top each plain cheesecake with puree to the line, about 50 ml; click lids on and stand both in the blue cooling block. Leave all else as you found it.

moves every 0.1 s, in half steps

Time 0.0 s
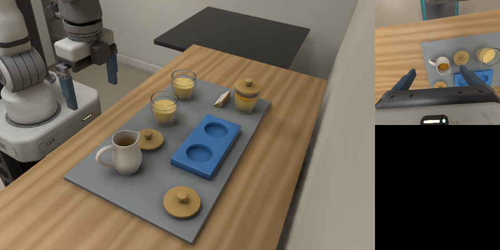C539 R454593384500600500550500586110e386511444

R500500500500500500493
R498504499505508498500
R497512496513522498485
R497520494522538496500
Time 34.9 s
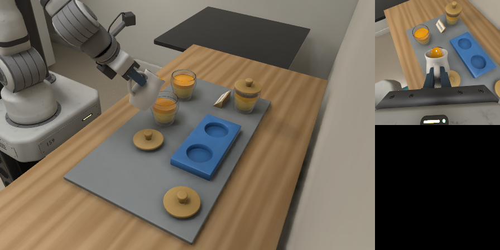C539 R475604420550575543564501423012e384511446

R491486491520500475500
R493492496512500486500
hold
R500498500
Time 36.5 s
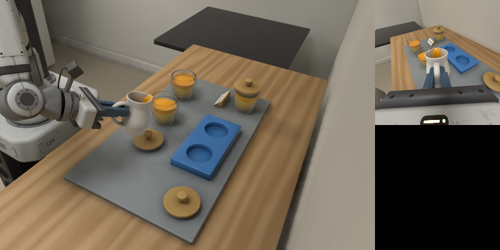C539 R467613395575540552557499418012e398516417

R474552409517510477500
R480552428513508484500
R486550449508504489500
R493542476
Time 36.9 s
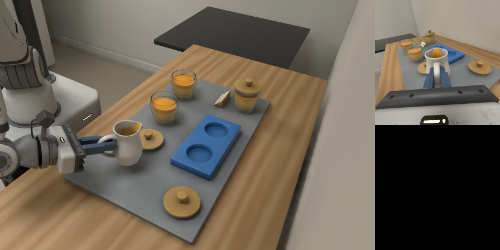C539 R462624379583525550552500415012e401528393

R498532492
R500520500
R499512502500500500534
hold
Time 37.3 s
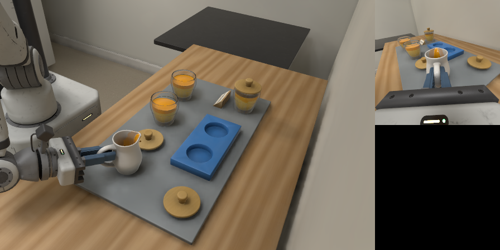C539 R462629378583524550552500415012e402531388

hold
hold
R500500500
hold
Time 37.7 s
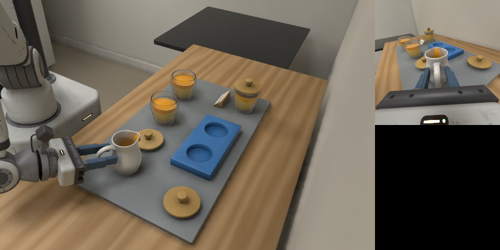C539 R462630378583524550552500415041e402531388

hold
hold
hold
hold
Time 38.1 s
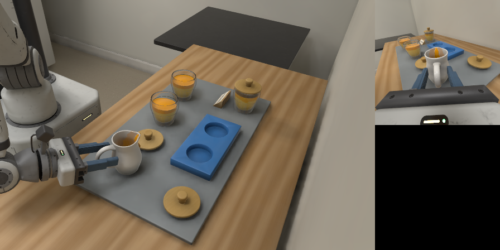C539 R462630378583524550552500415046e402531388

hold
hold
hold
hold
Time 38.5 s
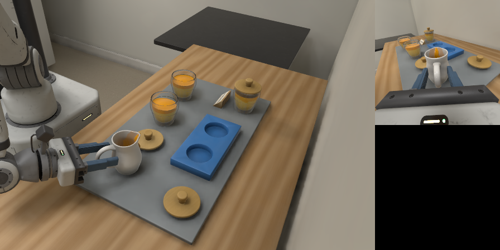C539 R462630378583524550552500415046e402531388

hold
hold
hold
hold
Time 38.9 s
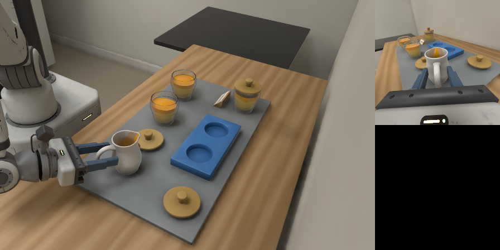C539 R462630378583524550552500415046e402531388

R498484499496500507500
R496468498492500514500
R495446502485498519500
R496434503477492522500
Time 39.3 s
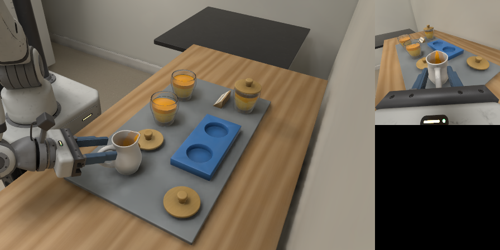C539 R461624378580534549553500415046e399525397

R501436514466480525500
R509448525460468528500
R520472538455460533500
R528494549451454535500
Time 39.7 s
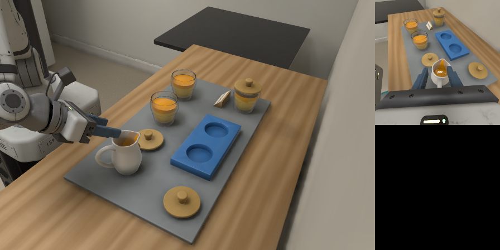C539 R463613383559563550570490429046e397516418

R532512558450450534500
R532524558450450534500
R535534557451450532500
R537540554449448527500
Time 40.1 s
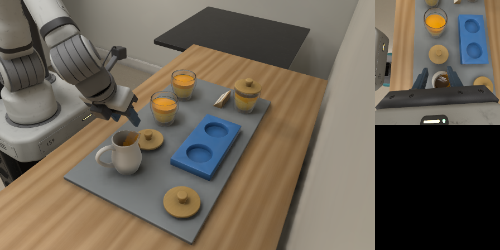C539 R470617395523590537593492463046e401514429

R538542552447448522500
R539542550450450516500
R535534541459458512500
R526526528471468507500
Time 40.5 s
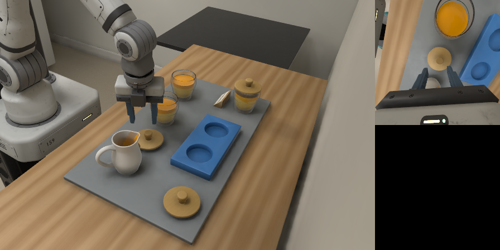C539 R479626405501600507600499501046e408515435

R513514514483482502500
hold
hold
hold
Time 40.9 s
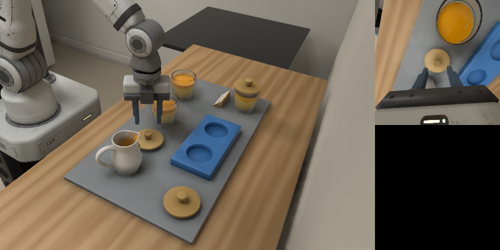C539 R480628407500600499600500509046e409515436

hold
hold
R499520502
R499544502
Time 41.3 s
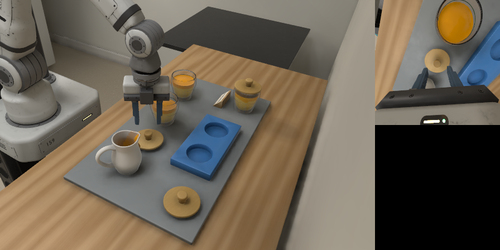C539 R480628407500600500600500509046e410515436

R499560502
R500562500
R500548500
R500530500
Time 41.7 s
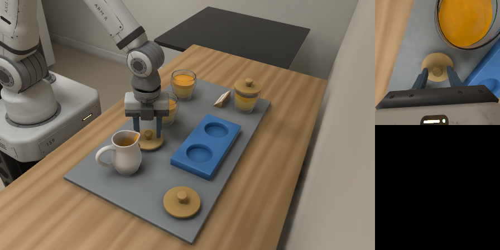C539 R480641407500600500600500508046e417518433

R500514500
hold
R500504500500500500460
R500504500500500500460
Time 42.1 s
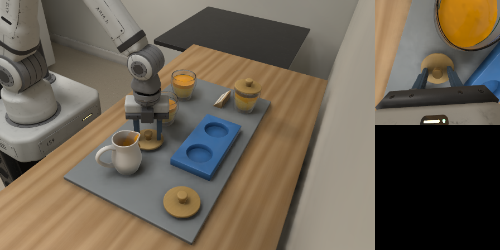C539 R480643407500600500600500508046e418518432

R500504500500500500460
R500504500500500500460
R500504500500500500464
hold
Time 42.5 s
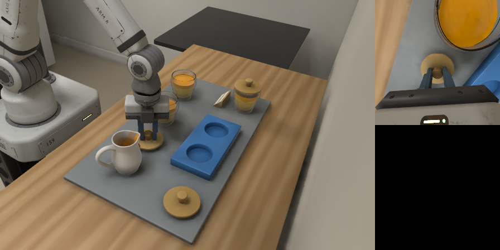C539 R480643407500600500600500509023e418518432

R500504500
hold
hold
hold
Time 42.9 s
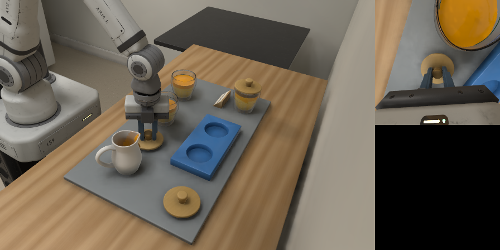C539 R480643407500600500600500509022e418518432

R500480500
R500454500
R499420502
R504400505
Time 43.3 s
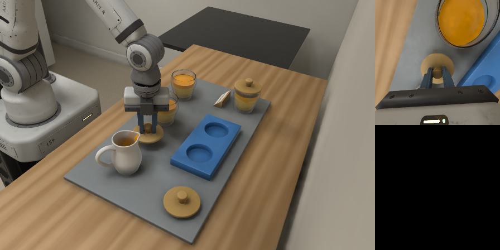C539 R480636407500600500600500509022e412516435

R521396520
R539408537
R550444547
R550476547
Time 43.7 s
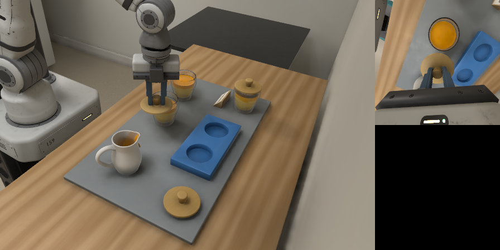C539 R487615414500600499600500508022e407514439

R534496530
hold
hold
hold
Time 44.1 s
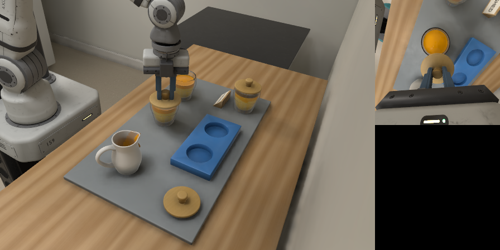C539 R491615418500600500600500509022e410515439

R498500517
R496500537
R496506554
R497516560
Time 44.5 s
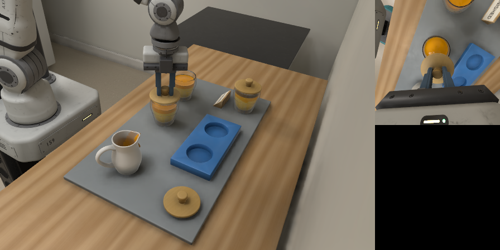C539 R491615423500600500600500508022e409514441

R497526553
R496534537
R498532517
R499530506
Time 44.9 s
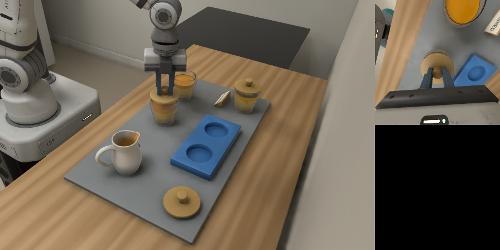C539 R491622432500600500600500509022e411515443

R499524502
R500522500
R500526500
R500530500
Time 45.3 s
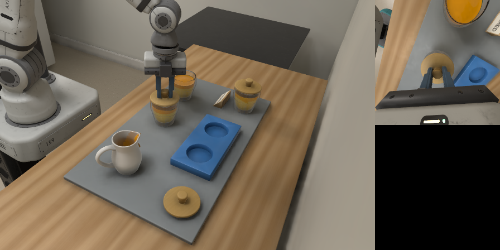C539 R491623433500600500600500509022e412515443

R500526500
R500518500
R500506500
R500492500
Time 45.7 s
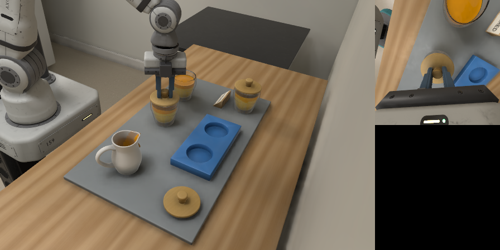C539 R491623433500600500600500509022e412515443

R500484500
R500478500
R500484500
hold
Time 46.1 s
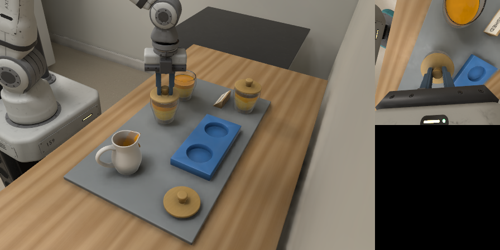C539 R491621433500600500600500509022e410515443

hold
R500502500
R500508500
R500512500
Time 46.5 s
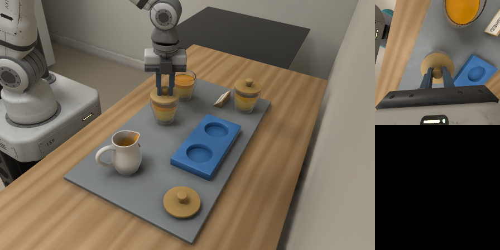C539 R491622433500600500600500509022e411515443

R500510500500500500524
R500506500
hold
hold
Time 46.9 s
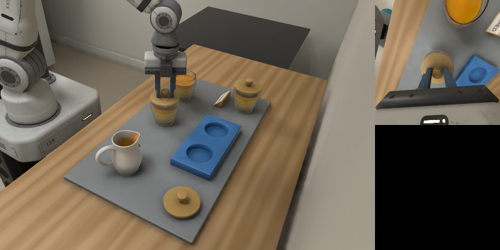C539 R491623433500600500600500509033e412515443

hold
hold
hold
hold
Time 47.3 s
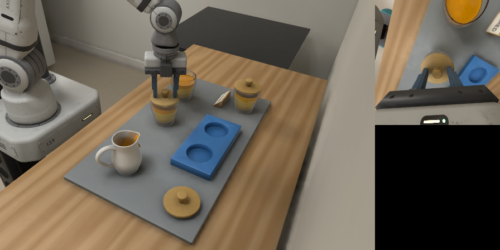C539 R491623433500600500600500509046e412515443

R501486489
R503474474500502500500
R511474442
R517484414502504501500
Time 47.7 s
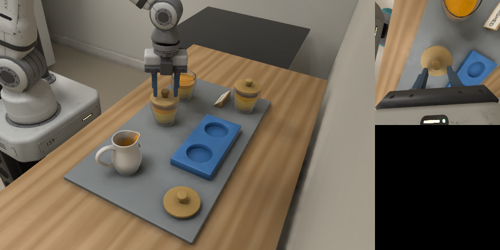C539 R491619427500600500600500508046e411515441

R523498385501506503500
R525510370501504503500
R526516364501502503500
R526520364
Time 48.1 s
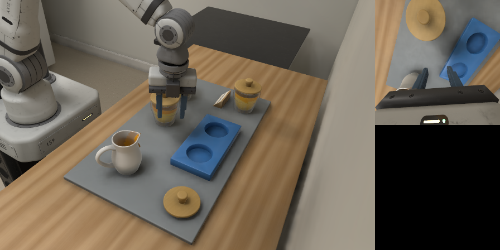C539 R496620401498600502600502505046e420519431

R526520364
R526522364498498499500
R527522365496496498500
R525522373496494498500
